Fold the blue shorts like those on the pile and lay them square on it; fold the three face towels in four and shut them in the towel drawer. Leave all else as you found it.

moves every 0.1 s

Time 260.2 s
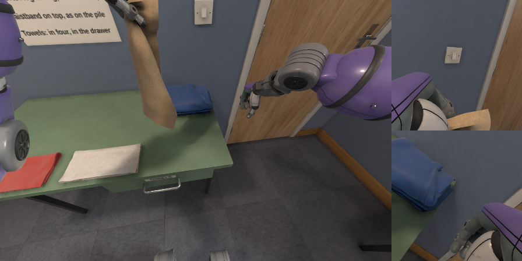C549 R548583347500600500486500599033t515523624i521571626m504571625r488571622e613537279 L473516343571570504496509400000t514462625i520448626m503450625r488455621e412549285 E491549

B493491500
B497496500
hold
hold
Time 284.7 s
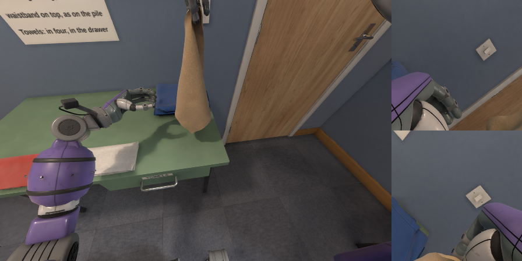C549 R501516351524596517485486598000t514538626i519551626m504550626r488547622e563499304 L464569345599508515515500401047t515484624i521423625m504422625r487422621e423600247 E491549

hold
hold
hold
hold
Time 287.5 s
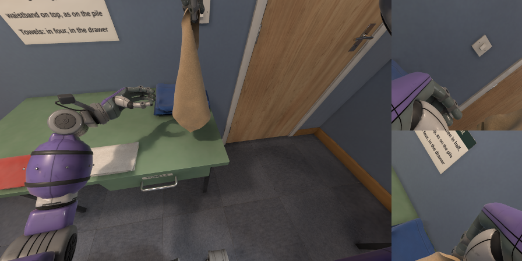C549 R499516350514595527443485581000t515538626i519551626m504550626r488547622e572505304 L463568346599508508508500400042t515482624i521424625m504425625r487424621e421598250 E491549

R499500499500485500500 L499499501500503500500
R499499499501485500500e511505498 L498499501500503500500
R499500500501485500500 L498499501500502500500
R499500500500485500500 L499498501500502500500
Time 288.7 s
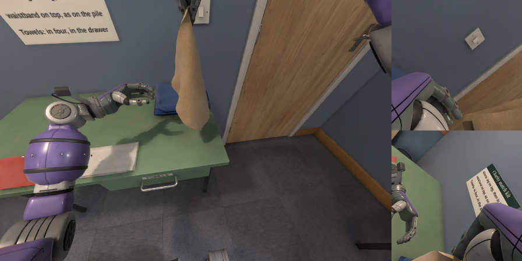C549 R497515350493595532405485526000t515538626i519551626m504549626r488547622e579515305 L462566347600508496496500400042t515482624i521424625m504425625r487424621e420594256 E491549

R498500500500485500500 L498499501500502500500
R499500500501485500500e497503502 L499499501500502500500
R499500500501485500500 L499498501500502500500
R499499500500485500500 L499498501500502500500
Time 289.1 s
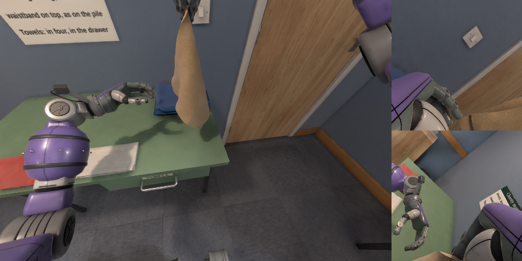C549 R496515350486594530401485504000t516538626i519551626m504549626r488547622e577517306 L461566347599508493493500400042t515482624i521424625m504425625r487424621e419593258 E491549

R499500500500485500500 L498499501500503500500
R499500500500485500500 L498500501500503500500
R499500500500485499500 L499499501500502500500
R499500500500485499500 L499499501500502500500
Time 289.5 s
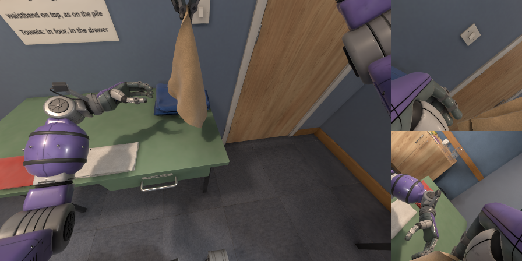C549 R496515350480594526403485481000t516538626i519551626m504549626r488547622e573518308 L460565348599508489489500401042t515482624i521424625m504425625r487424621e419591260 E491549

R498500500500485500500 L499499501500502500500
R498500500501485500500 L499499501500502500500
R499500500501485500500 L499498501500503500500
R499499500500486500500 L499499501500503500500
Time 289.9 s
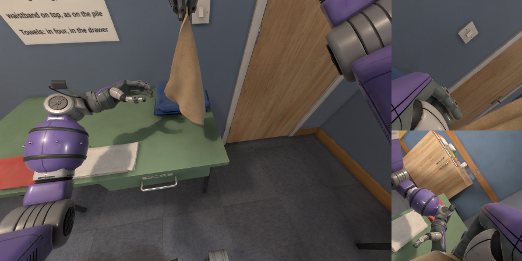C549 R495515350474594522410485460000t516538626i519551626m504549626r488547622e567518309 L460565348599508485485500401042t515482624i521424625m504425625r487424621e419590262 E491549

R499499501500485499500 L499499501500502500500
R498499500500485499500 L499499501500502500500
R498500500501485500500 L498499501500503500500
R499500500501486500500 L498499501
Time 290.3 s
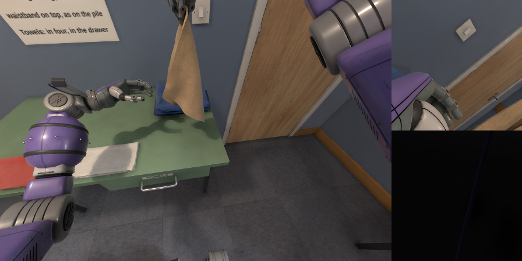C549 R494515350470594516421485440000t516538626i519551626m504549626r488547622e559515310 L459565348598508482482500402042t515482624i521424625m504425625r487424621e419588264 E491549

R499500501500488499500 L499499501500502500500
R499499500500492499500
R499500500500496499500 L500499501
hold
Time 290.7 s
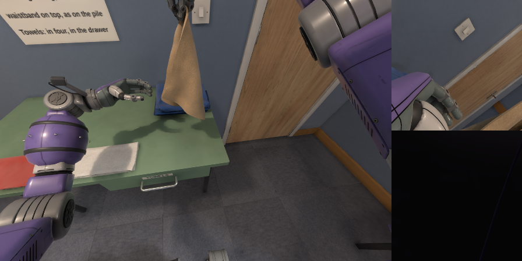C549 R494515350469594513428486432000t516538626i519552626m504549626r488547622e552512310 L459564349598508480480500402042t515482624i521424625m504425625r487424621e419587265 E491549

R500500500 L500500500
R500500500501500500500
hold
hold
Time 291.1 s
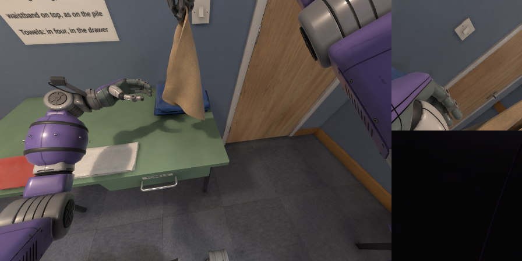C549 R494515350469594514428487432000t516538626i519552626m504549626r488547622e552512310 L459564349598508480480500402042t515482624i521424625m504425625r487424621e419587265 E491549

hold
hold
hold
hold
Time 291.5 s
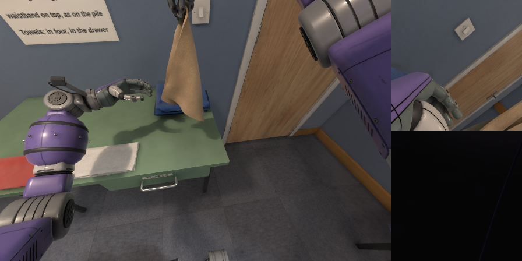C549 R494515350469594514428487432000t516538626i519552626m504549626r488547622e552512310 L459564349598508480480500402042t515482624i521424625m504425625r487424621e419587265 E491549

hold
hold
hold
hold
hold
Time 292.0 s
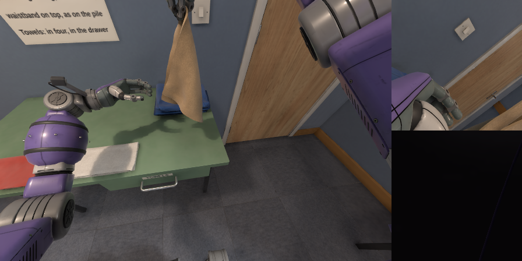C549 R494515350469594514428487432000t516538626i519552626m504549626r488547622e552512310 L459564349598508480480500402042t515482624i521424625m504425625r487424621e419587265 E491549

hold
hold
hold
hold
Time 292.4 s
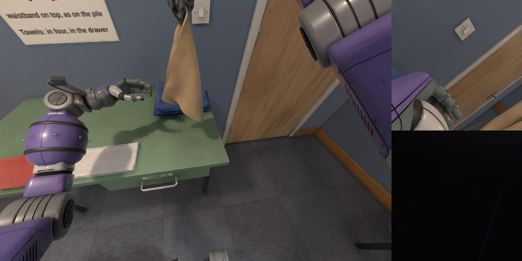C549 R494515350469594514428487432000t516538626i519552626m504549626r488547622e552512310 L459564349598508480480500402042t515482624i521424625m504425625r487424621e419587265 E491549

hold
hold
hold
hold
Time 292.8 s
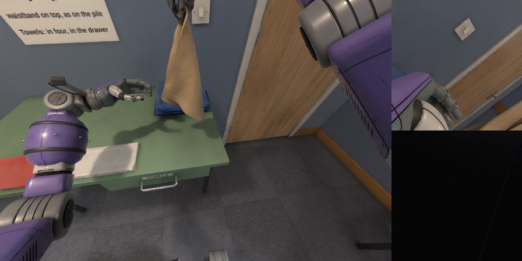C549 R494515350469594514428487432000t516538626i519552626m504549626r488547622e552512310 L459564349598508480480500402042t515482624i521424625m504425625r487424621e419587265 E491549

hold
hold
hold
hold
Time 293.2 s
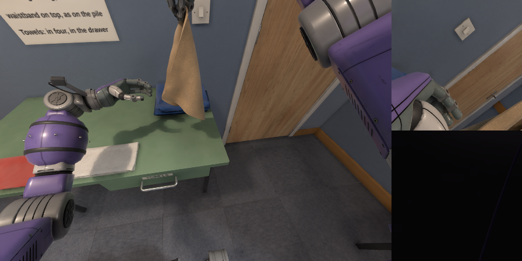C549 R494515350469594514428487432000t516538626i519552626m504549626r488547622e552512310 L459564349598508480480500402042t515482624i521424625m504425625r487424621e419587265 E491549

hold
hold
hold
hold
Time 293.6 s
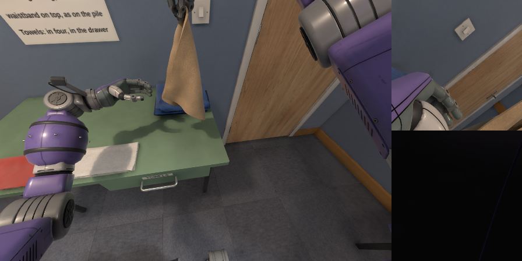C549 R494515350469594514428487432000t516538626i519552626m504549626r488547622e552512310 L459564349598508480480500402042t515482624i521424625m504425625r487424621e419587265 E491549

hold
hold
hold
hold
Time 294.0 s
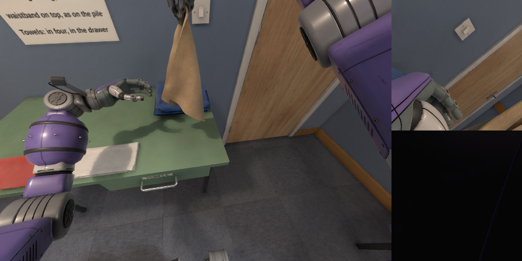C549 R494515350469594514428487432000t516538626i519552626m504549626r488547622e552512310 L459564349598508480480500402042t515482624i521424625m504425625r487424621e419587265 E491549

hold
hold
hold
hold
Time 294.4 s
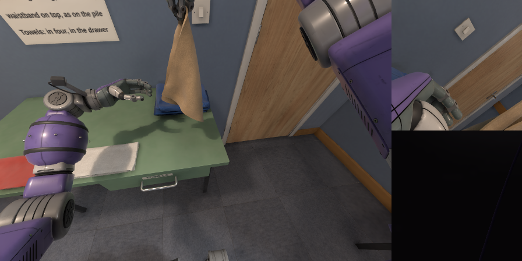C549 R494515350469594514428487432000t516538626i519552626m504549626r488547622e552512310 L459564349598508480480500402042t515482624i521424625m504425625r487424621e419587265 E491549

hold
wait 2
L501502497t500498500i500501500m500501500r500501500
L502504494500499500500t500493500i500503500m500502500
L503507491500497500500t500498500i500501500m500501500
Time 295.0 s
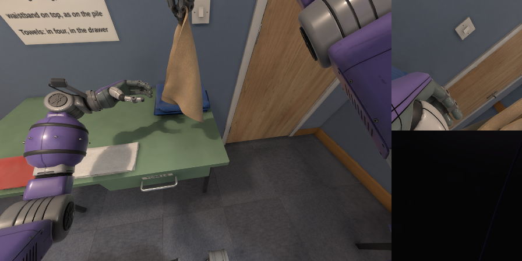C549 R494515350469594514428487432000t516538626i519552626m504549626r488547622e552512310 L459565347598508481481500402040t515480624i521425625m504425625r487425621e419588264 E491549

L504509489500497500500t500501500
L506510488500497500500
L507510488500497500500
L509510489500497500500
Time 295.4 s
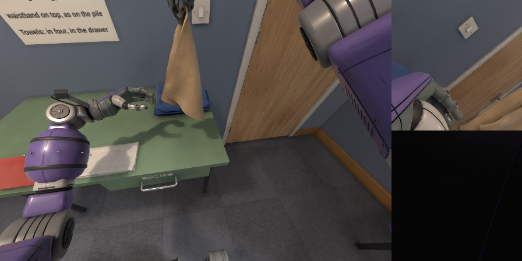C549 R494515350469594514428487432000t516538626i519552626m504549626r488547622e552512310 L462569343599508486486500401040t515481624i521426625m504426625r487425621e419594256 E491549

L510508490500498500500
L512507491
L514505493500499500500
L516503496
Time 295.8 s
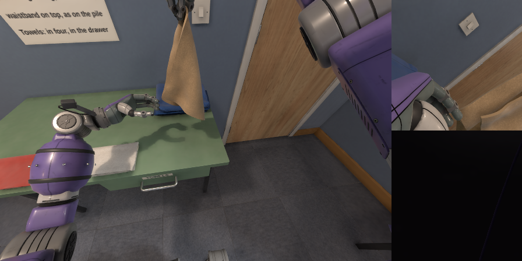C549 R494515350469594514428487432000t516538626i519552626m504549626r488547622e552512310 L467572339599508488488500401040t515481624i521426625m504426625r487425621e422598251 E491549

L516502499
L516501500
L516501500
L513500501
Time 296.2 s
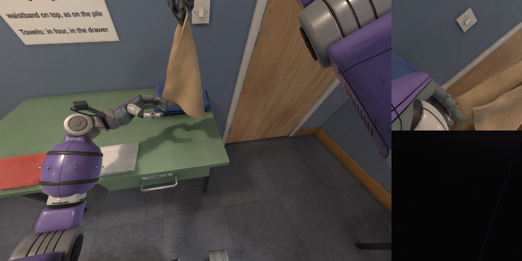C549 R494515350470594514428487432000t516538626i519552626m504549626r488547622e552512310 L474573338599509489489500401040t515481624i521426625m504426625r487425621e424599251 E491549

L509500501
L505500501
hold
L500500500
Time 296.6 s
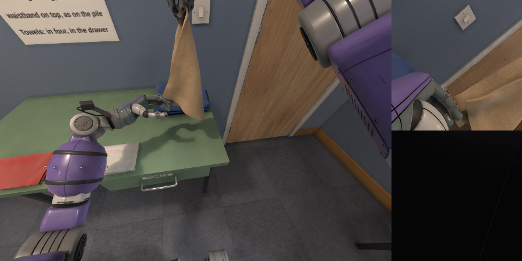C549 R494515350469594514428487432000t516538626i519552626m504549626r488547622e552512310 L477573339599509489489500401040t515481624i521426625m504426625r487425621e426599251 E491549

hold
hold
hold
L500500502
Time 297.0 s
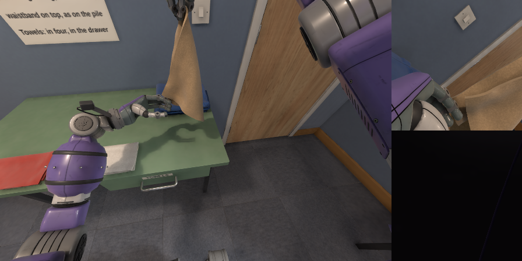C549 R494515350469594514428487432000t516538626i519552626m504549626r488547622e552512310 L477573339599509489489500401040t515481624i521426625m504426625r487425621e426599251 E491549

L501500505
L502499508
L502499510
L501498511
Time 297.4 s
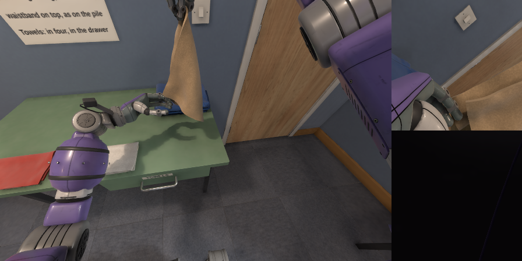C549 R494515350470594514428487432000t516538626i519552626m504549626r488547622e552512310 L477573342599508489489500401040t515481624i521426625m504426625r487425621e426598254 E491549

L500497511
L500495509
L501494507
L502491505
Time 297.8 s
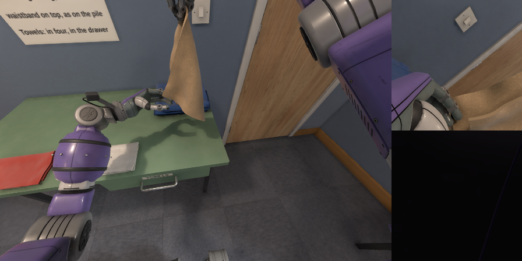C549 R494515350470594514428487432000t516538626i519552626m504549626r488547622e552512310 L477571346599509488488500401040t515481624i521426625m504426625r487425621e427596258 E491549

L502489502
L502489500
L501489500
L501489501
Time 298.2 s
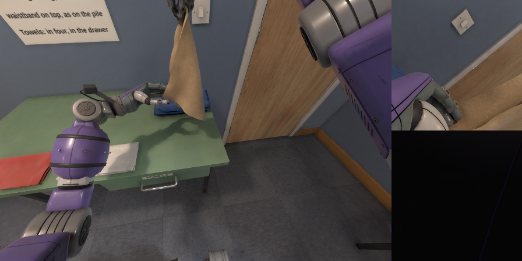C549 R494515350469594514428487432000t516538626i519552626m504549626r488547622e552512310 L478566346599509489489500401040t515481624i521426625m504426625r487425621e426595260 E491549

L501490500
L501492500
L501493500
hold
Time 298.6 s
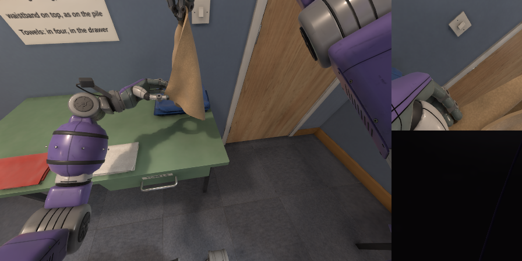C549 R494515350469594514428487432000t516538626i519552626m504549626r488547622e552512310 L479562347599509489489500401040t515481624i521426625m504426625r487425621e426594261 E491549

hold
hold
hold
hold
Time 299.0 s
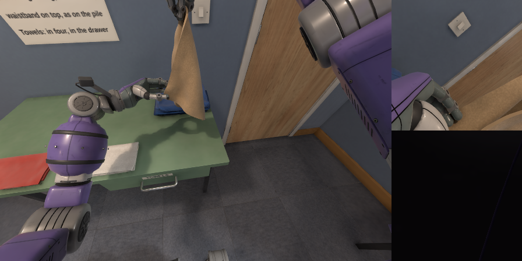C549 R494515350469594514428487432000t516538626i519552626m504549626r488547622e552512310 L479562347599509489489500401040t515481624i521426625m504426625r487425621e426594261 E491549

hold
Lt500498500i500502500m500503500r500503500
Lt500495500i500504500m500505500r500505500
Li500504500
Lt500496500i500504500m500505500r500505500
